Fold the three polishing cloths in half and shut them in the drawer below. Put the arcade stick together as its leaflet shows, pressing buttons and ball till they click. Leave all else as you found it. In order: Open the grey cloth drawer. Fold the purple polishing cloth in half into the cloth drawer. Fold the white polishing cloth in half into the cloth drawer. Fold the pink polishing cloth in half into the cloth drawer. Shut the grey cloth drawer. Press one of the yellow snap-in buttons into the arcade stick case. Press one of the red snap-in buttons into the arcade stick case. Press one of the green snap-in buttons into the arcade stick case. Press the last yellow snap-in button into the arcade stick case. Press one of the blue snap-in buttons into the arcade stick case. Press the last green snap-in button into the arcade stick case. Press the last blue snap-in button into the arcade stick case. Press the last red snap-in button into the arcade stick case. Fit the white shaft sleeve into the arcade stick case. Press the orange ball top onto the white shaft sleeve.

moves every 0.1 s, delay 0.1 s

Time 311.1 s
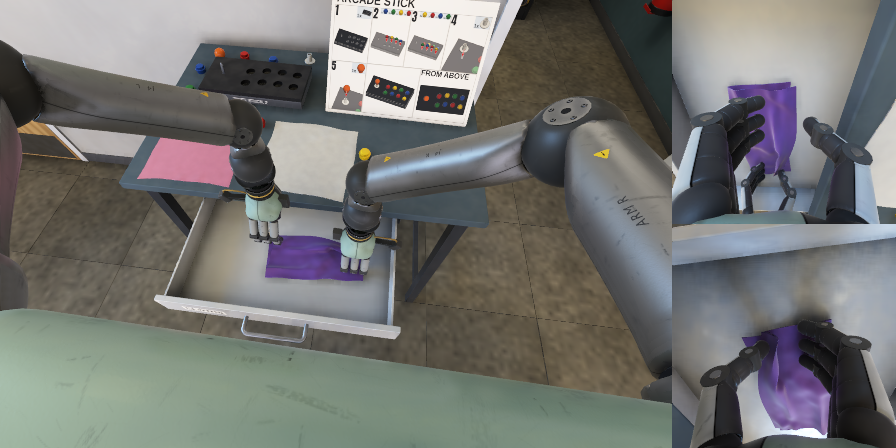C560 R513687331500600504485504401033t500474645i523524646m500525647r477525646e567566311 L463668345501600500515500599044t500532645i523470647m500470647r477469647e405554322 E508560

R501503499e501508498
R501503499501500500500
Ri500502501
hold
Rt500499500i500503501m500502501r500501501
R501503500499500500500t500496500i500507501m500507501r500505501
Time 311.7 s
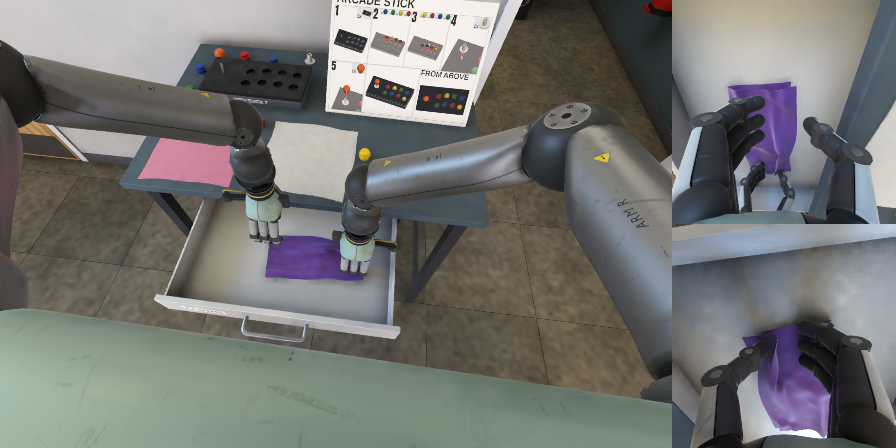C560 R513687331501600507485507401033t500473645i523524646m500524646r477525646e567568311 L463668345501600500515500599044t500532645i523470647m500470647r477469647e405554322 E508560

R501503500498500500500t500492500i500512501m500511501r500510501
R501503500t500490499i500516500m500516500r500515500
R501504500499500500500t500488500i500519500m500520500r500519500
R502504501t500488499i500521499m500522499r500521499
R502504501t500490500i500519499m500520499r500519499
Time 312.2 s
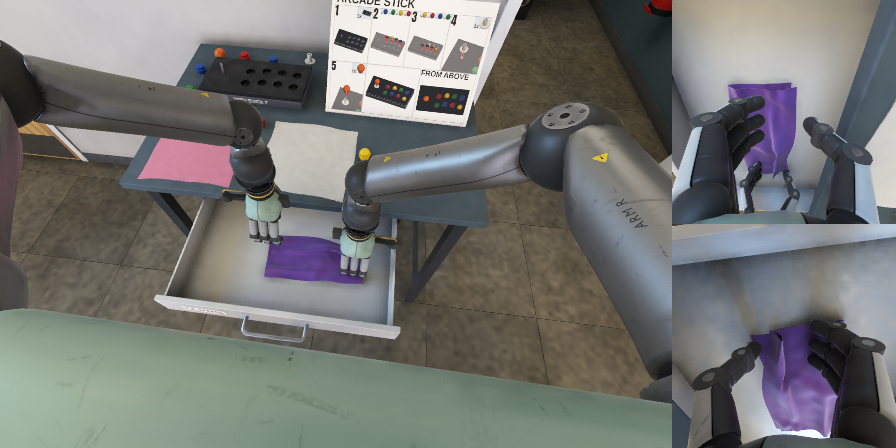C560 R513687332501600504485504401063t500461645i523543646m500542646r477542646e567568311 L463668345501600500515500599044t500532645i523470647m500470647r477469647e405554322 E508560

R501504501500500501500i500514499m500515499r500514499
R501503501499500501500i500508500m500508500
R501503501i500502501m500503501r500503500
R501502501500500500500i500498501m500498501r500499500
R501502502500500500500i500495501m500495501r500496501
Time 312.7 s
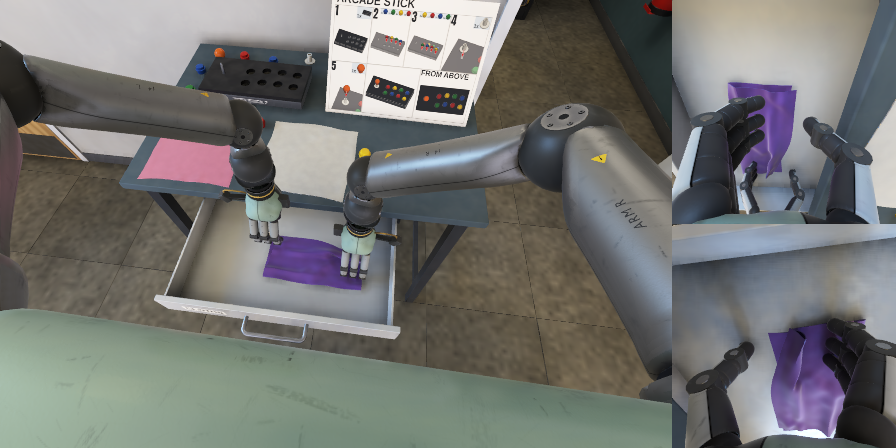C560 R513688333500600502485502401083t500455645i523556645m500556645r477555645e567568311 L463668345501600500515500599044t500532645i523470647m500470647r477469647e405554322 E508560

R501503503500500500500i500492501m500492501r500492501
R502502503500500500500i500490501m500490501r500491501
R502502503500500500500i500490501m500490501r500491501
Ri500491501m500491501r500492501
R501503501i500492501m500492501r500494501
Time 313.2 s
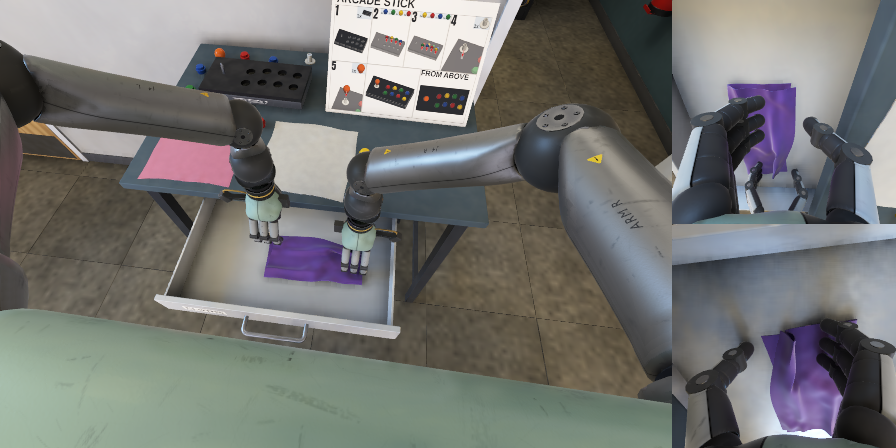C560 R513688335500600499485499401075t500455645i523548646m500548646r477546646e566568311 L463668345501600500515500599044t500532645i523470647m500470647r477469647e405554322 E508560

Rm500493501r500495500
R502503500i500495501r500496500
Ri500496500
hold
Ri500497500m500496500r500497500
R501502499504500500500t500504500i500496500m500495500r500495500
R501501498507500499500t500507500i500493500m500492500r500492500
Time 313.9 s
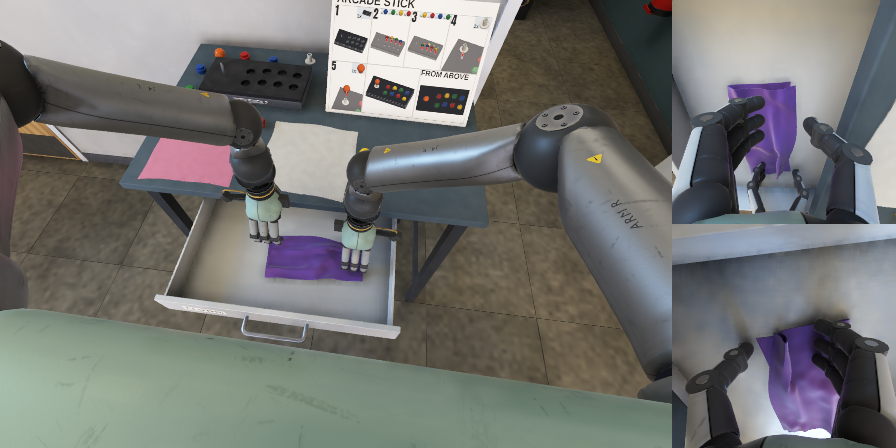C560 R513688335500600499485499401070t500454645i523541647m500542647r477541647e565568311 L463668345501600500515500599044t500532645i523470647m500470647r477469647e405554322 E508560

R501501497508500499500t500510500i500490500m500490500r500490500
R501501496507500499500t500512500i500489500m500489500r500489500
R501501496506500499500t500512500i500488500m500488500r500488500
R501501496505500499500t500512500i500489500m500489500r500495500
R501501495504500500500t500506500i500496501m500496501r500495500
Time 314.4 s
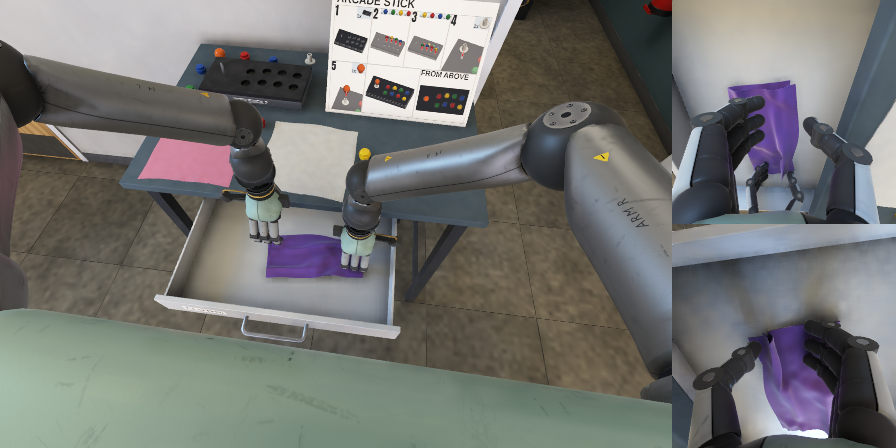C560 R513687334502600510485510402046t500466645i523529646m500530646r477528647e567567311 L463668345501600500515500599044t500532645i523470647m500470647r477469647e405554322 E508560

R500501495503500500500t500506499i500496500m500496500r500496500
R500501495502500499500t500504499i500499500m500499500r500498500
R500502495502500499500t500514496i500494499m500494499r500493499
R501501495t500522492i500490497m500490497r500490497
R501501495m500491498
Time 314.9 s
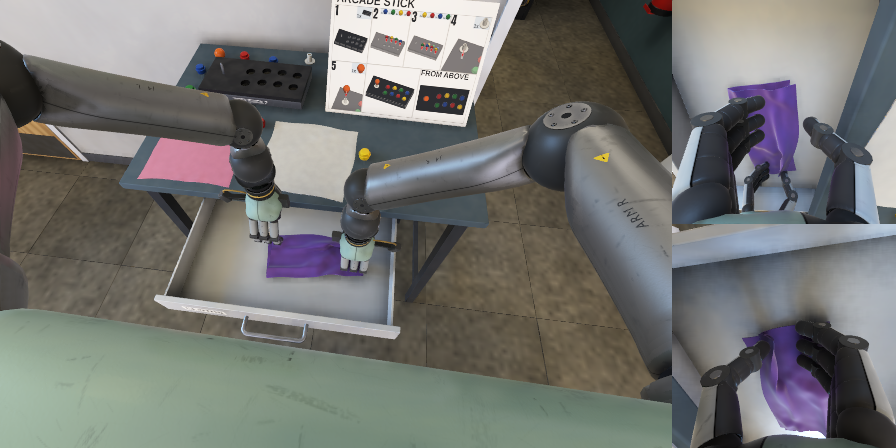C560 R513687332503599515485515402022t500479643i523519646m500520645r477520646e567568311 L463668345501600500515500599044t500532645i523470647m500470647r477469647e405554322 E508560

R501501496t500509497i500494499r500494499
R500500496t500499502i500498501m500499501r500498501
R500500495499500500500t500494505i500501502r500501502
R500501496498500501500t500494504
R500501497496500501500t500495503m500501501
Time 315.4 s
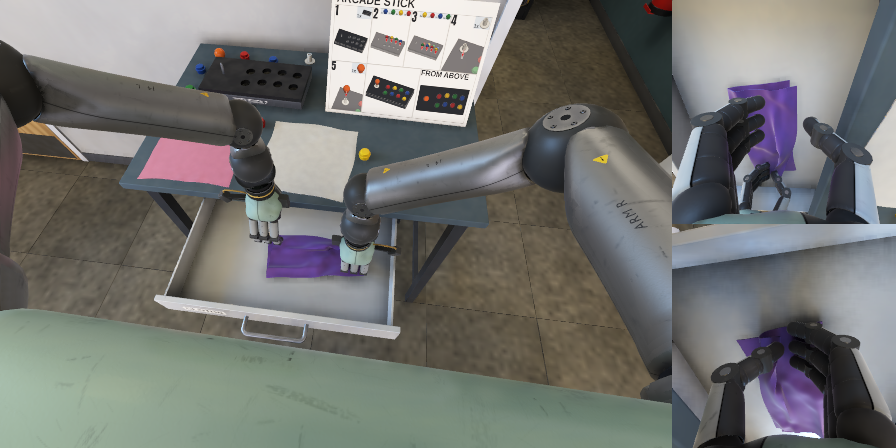C560 R513687330503599514485515402005t500490641i523513645m500513644r477513645e567568310 L463668345501600500515500599044t500532645i523470647m500470647r477469647e405554322 E508560

R501502498493500501500i500501501m500501502
R501502499492500501500t500497501
R501502500493500501500t500497501r500502501
R500502499496500501500m500503501
hold
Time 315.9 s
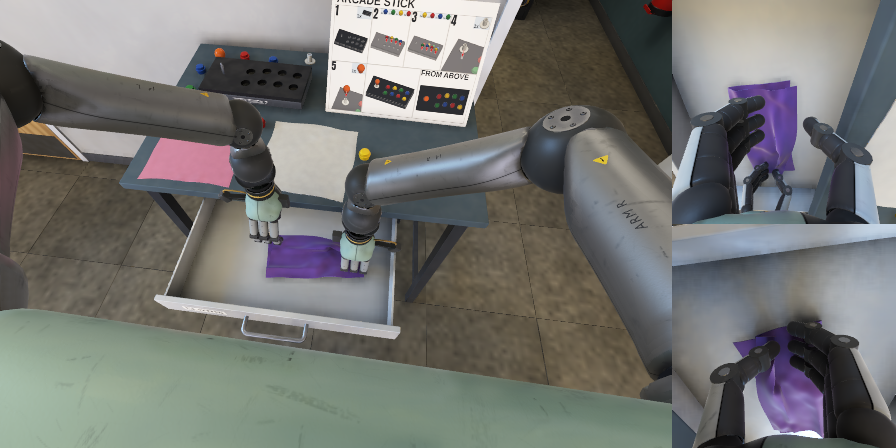C560 R513688330501600503485504401008t500486643i523513645m500512645r477513645e567568311 L463668345501600500515500599044t500532645i523470647m500470647r477469647e405554322 E508560

hold
R501502501499500500500t500496502i500502501m500504501r500502501
R502503504498500500500t500489503i500509502m500510502r500509502
R502503504t500480502i500518501m500519501r500518501
R502503503t500476502i500520501m500520501r500520501
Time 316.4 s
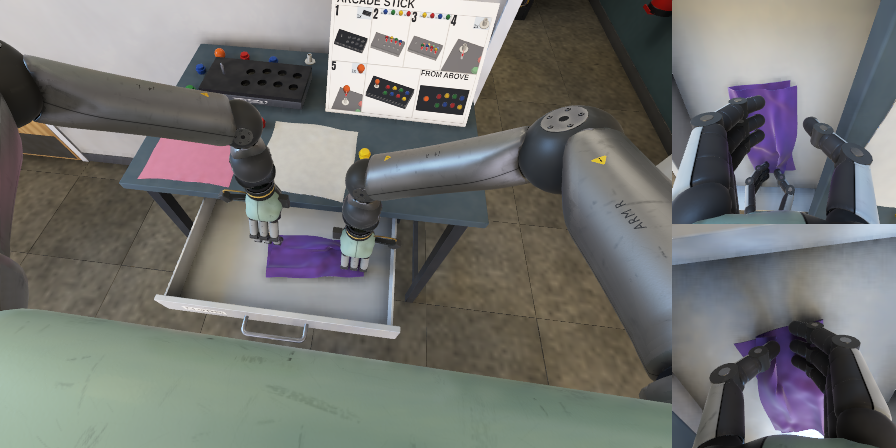C560 R513687332500600501485501401018t500483643i523518646m500518646r477519646e567569311 L463668345501600500515500599044t500532645i523470647m500470647r477469647e405554322 E508560

R502503503t500476501i500520500m500520500r500520500
R502503503499500500500t500477501i500516499m500517500r500517499
R502504502t500479501i500513499m500514500r500514499
R501503501499500501500t500485500i500509500m500510500r500510500
R501503501499500501500m500508501
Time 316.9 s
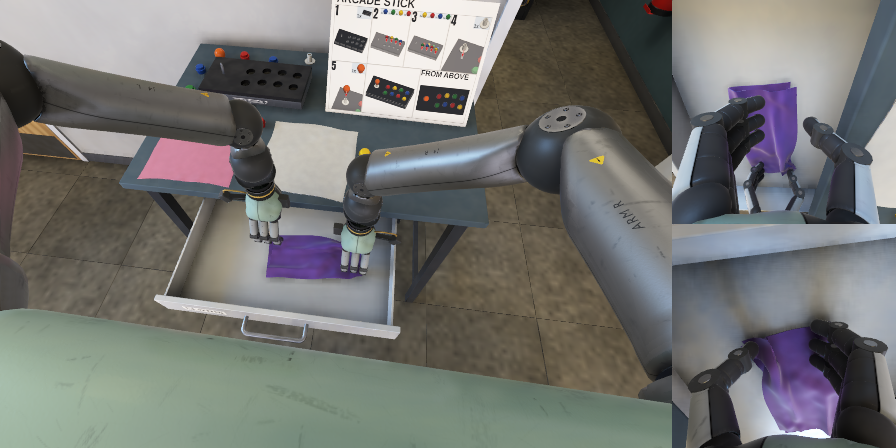C560 R513688334500600500485500401061t500459644i523539646m500538645r477539645e566569311 L463668345501600500515500599044t500532645i523470647m500470647r477469647e405554322 E508560

R502503501498500500500t500505500i500498501m500499501r500498501
R502503501t500520498i500490500m500491500r500489500
R502503502t500531495i500484499m500484499r500483499
R502503501499499500500t500530493i500484498m500484498r500484498
R502503501t500520495i500487498m500487498r500487498
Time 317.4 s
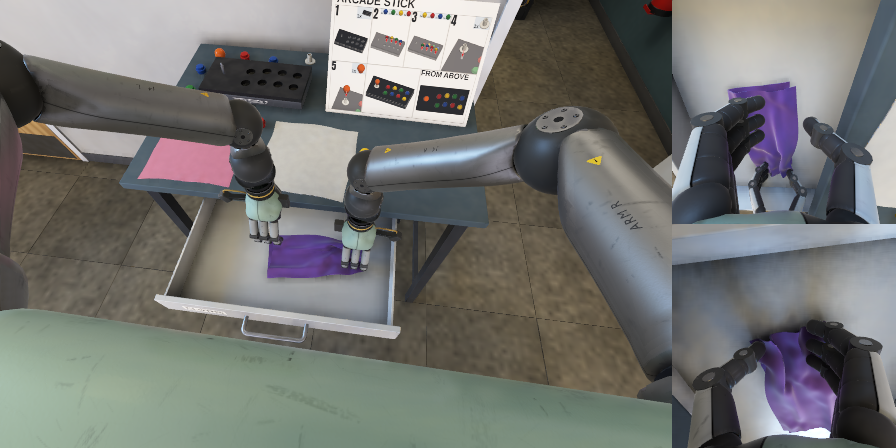C560 R513688335500600498485498401038t500475642i523531646m500530645r477531646e566569311 L463668345501600500515500599044t500532645i523470647m500470647r477469647e405554322 E508560

R502502501500500500500t500508499i500492499m500491499r500491499
Rt500499503i500496501m500495501r500495501
R501501500t500495504m500498502r500498502
hold
Rt500496502i500500501
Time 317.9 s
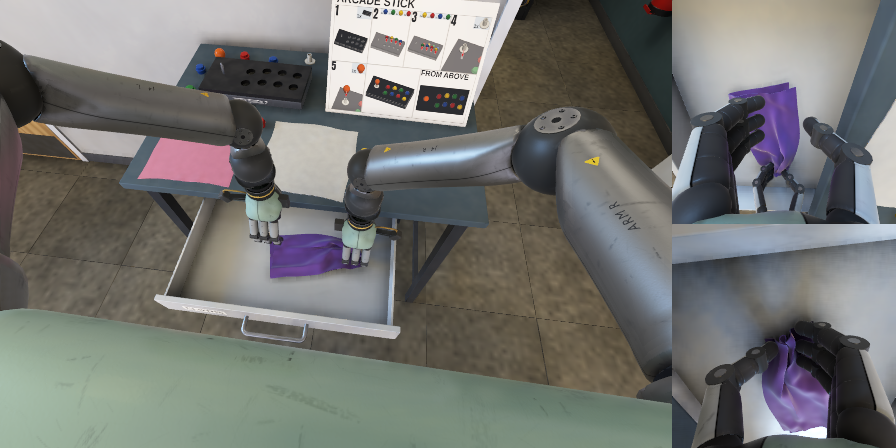C560 R513688336500600497485497401019t500484642i523521645m500521645r477521645e565569311 L463668345501600500515500599044t500532645i523470647m500470647r477469647e405554322 E508560

Rt500496502
Rm500500501
Rt500496502
Rr500500501
Rt500492502i500504501m500504501r500505501
Rt500477503i500514502m500514502r500513502
Rt500477503
Rt500477502i500513501m500513502r500513501
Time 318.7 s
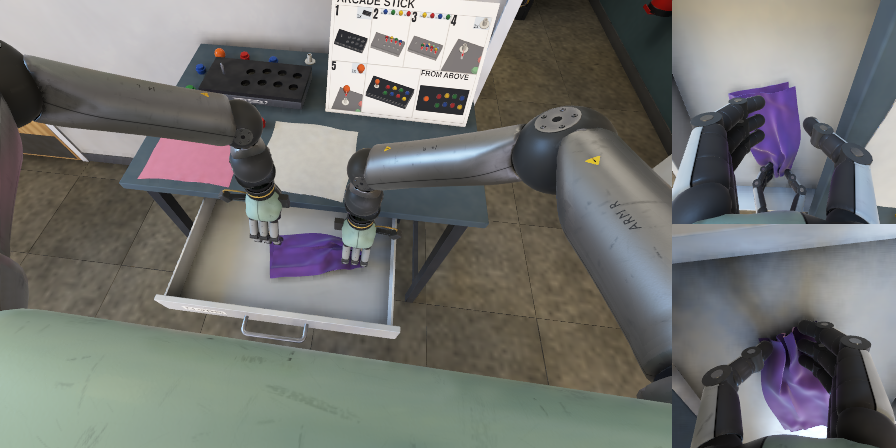C560 R513688336500600498485498401034t500474644i523528647m500526647r477527647e565569311 L463668345501600500515500599044t500532645i523470647m500470647r477469647e405554322 E508560

Ri500511500m500512500r500512500
Rt500488500i500511499m500512499r500511499
Rm500510499r500509499
hold
hold
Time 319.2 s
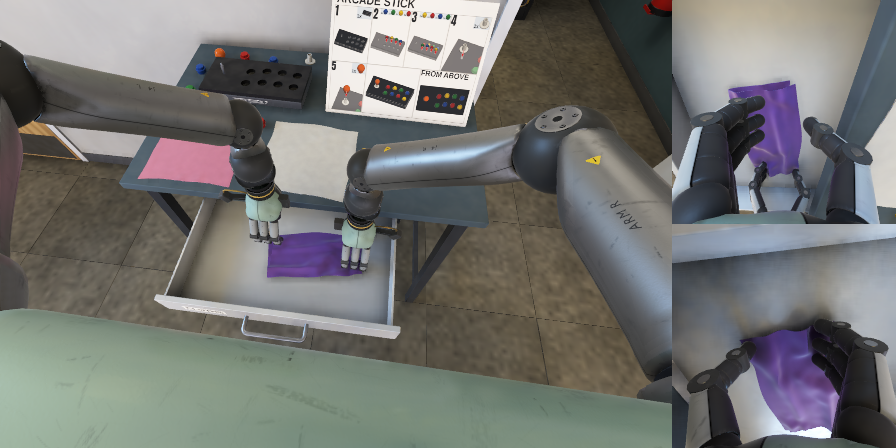C560 R513688336500600498485498401066t500457645i523543647m500541646r477542647e565569311 L463668345501600500515500599044t500532645i523470647m500470647r477469647e405554322 E508560

hold
Ri500506500m500505500r500504500
Ri500512500m500512500r500512500
Ri500512500
Ri500509500m500510500r500510500
Rm500507500
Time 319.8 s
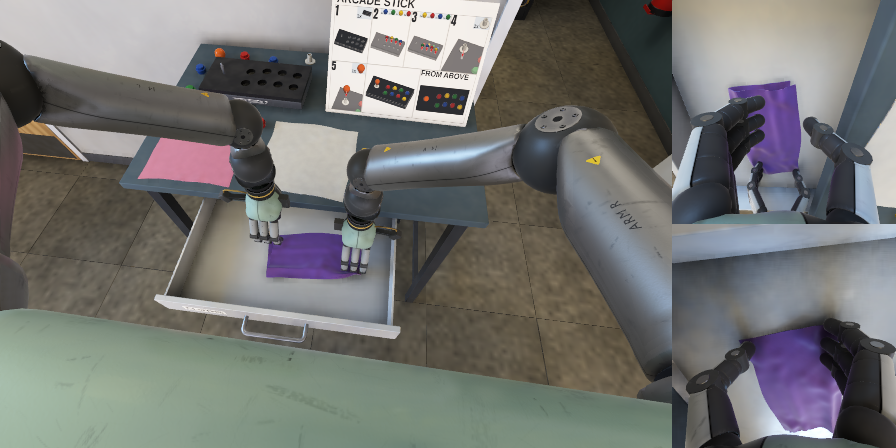C560 R513688336500600499485499401077t500457645i523554647m500552647r477553647e565569311 L463668345501600500515500599044t500532645i523470647m500470647r477469647e405554322 E508560

Rr500503500
hold
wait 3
R502499498 L501497499
R502494497499500500500 L501494499
R501487498500500500500 L501491499
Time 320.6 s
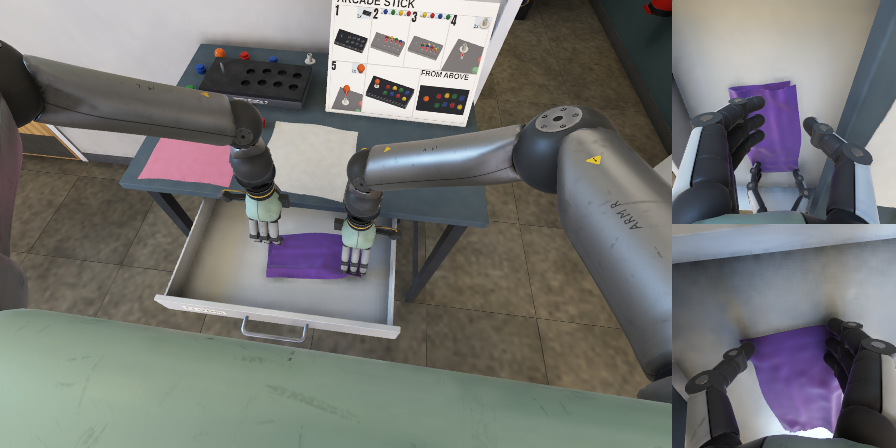C560 R514687336500600499485499401083t500456645i523556647m500556647r477557647e566568311 L463667345501600500515500599044t500532645i523470647m500470647r477469647e405554322 E508560

R500479498501500500500e504485503 L501489499
R500473498e506480503 L500487500
R499469498501500500500e505480503 L499485502
R499465499e506477502 L499483503
R499463500 L498482504
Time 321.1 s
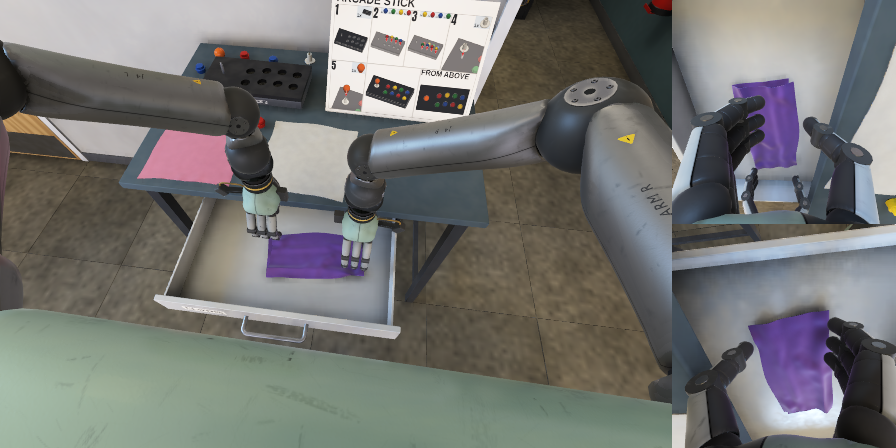C560 R513676335500600500485500401085t500454645i523557647m500557647r477557647e569560312 L462661345501600500515500599044t500532645i523470647m500470647r477469647e404550321 E508560

R499464500 L498483504
R498467500 L498484504
R499473500 L499486504
R500478499 L500489502
R499483499 L500492501
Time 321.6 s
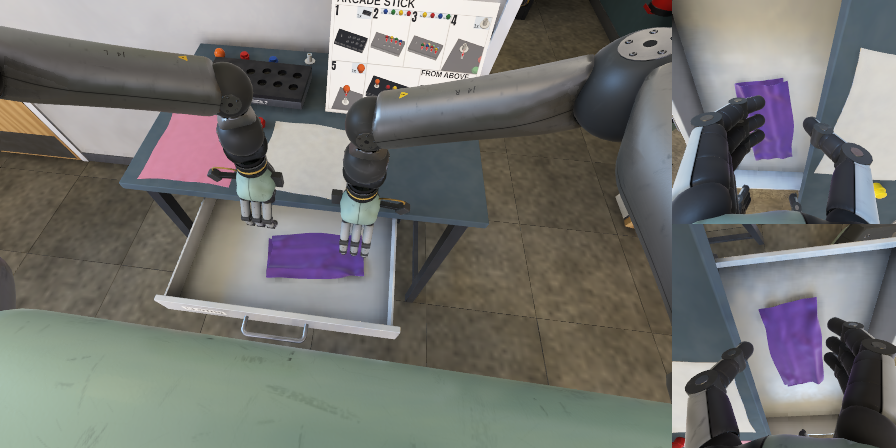C560 R512658336500600500485500401085t500454645i523557647m500557647r477557647e572548312 L461653348501600500515500599044t500532645i523470647m500470647r477469647e402546321 E508560

R500488499 L500494501
hold
hold
hold
R501499499 B501503500
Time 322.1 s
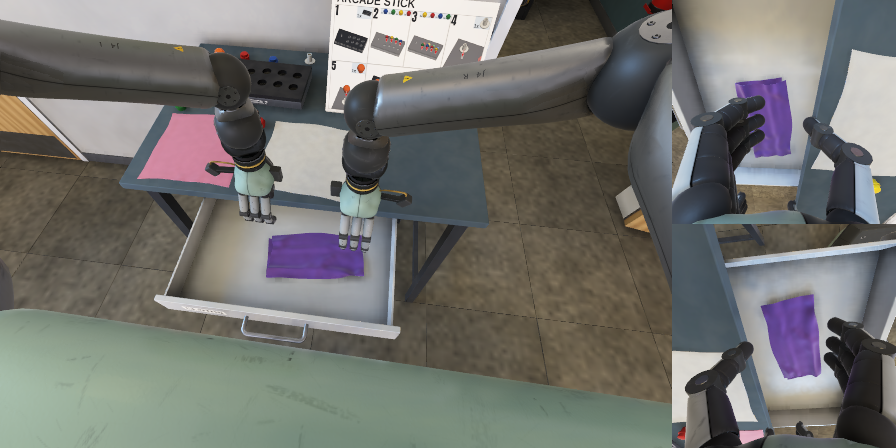C560 R512652336500600500485500401085t500454645i523557647m500557647r477557647e572545312 L461650349501600500515500599044t500532645i523470647m500470647r477469647e402544320 E508560

B504513500
B507527499
B511540498
B514549499
B516554499
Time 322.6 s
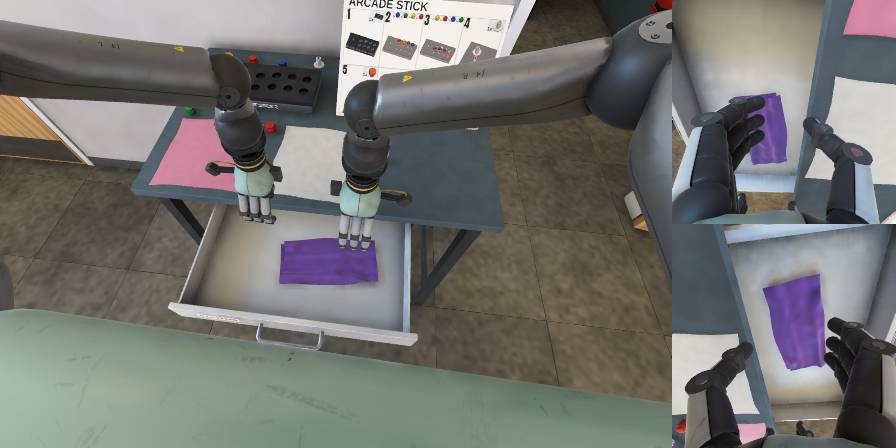C560 R511652337500600500485500401085t500454645i523557647m500557647r477557647e574545312 L460650349500600500515500599044t500532645i523470647m500470647r477469647e403544320 E508560

B516556498
B515553498
B513546499
B510535499
B507524499
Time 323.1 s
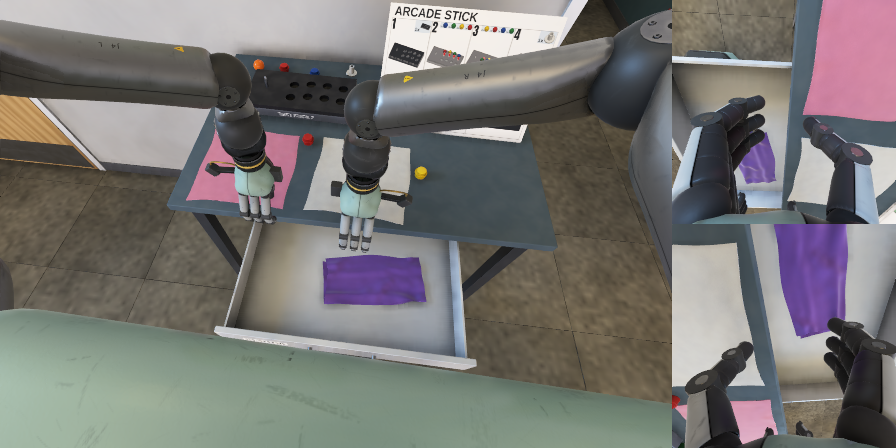C560 R513652336501600500485500401085t500454645i523557647m500557647r477557647e576545311 L461651348501600500515500599044t500532645i523470647m500470647r477469647e405544319 E508560

hold
hold
hold
hold
hold
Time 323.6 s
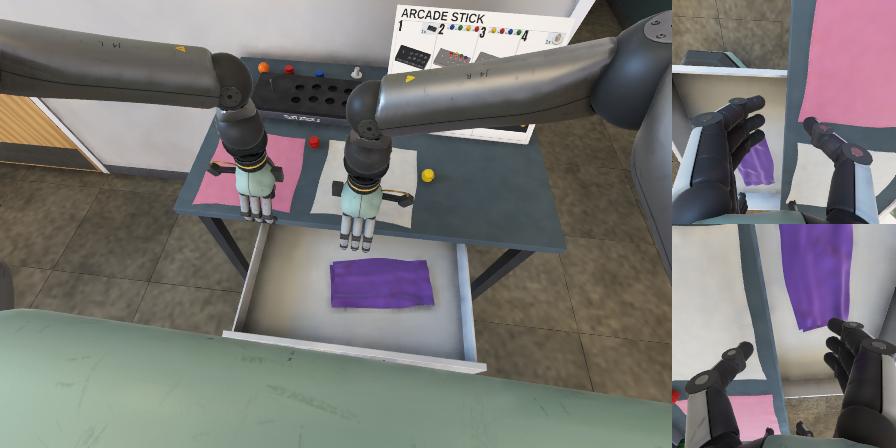C560 R512652336500600500485500401085t500454645i523557647m500557647r477557647e572545312 L461650349500600500516500599044t500532645i523470647m500470647r477469647e401544321 E508560

hold
hold
hold
hold
hold
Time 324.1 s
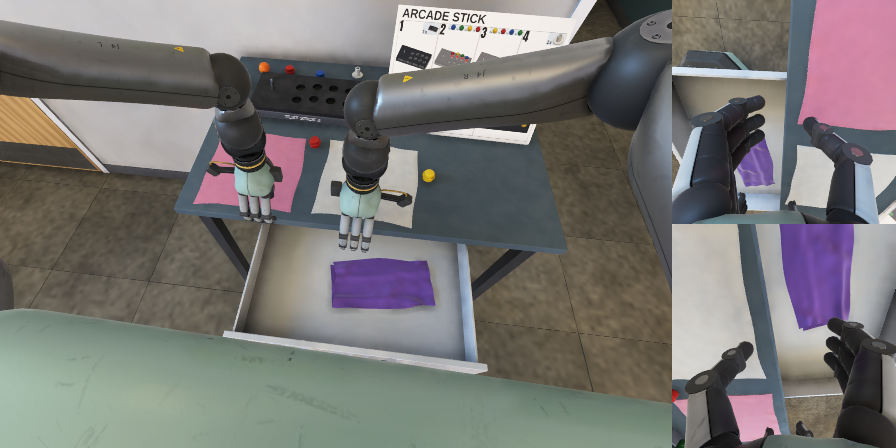C560 R512652336500600500485500401085t500454645i523557647m500557647r477557647e573545312 L461650349501600500515500599044t500532645i523470647m500470647r477469647e402544320 E508560

R505499504t500494500m500498500r500499500 L506499503t500501500i500499500m500499500
R509499510t500497500i500496500m500495500r500496500 L512500508
R515500517t500502500i500493500m500491500r500492500 L519501514
R520500522t500506500i500490500m500489500r500490500 L525500518
R525500527t500506500i500489500m500489500r500489500 L531500522
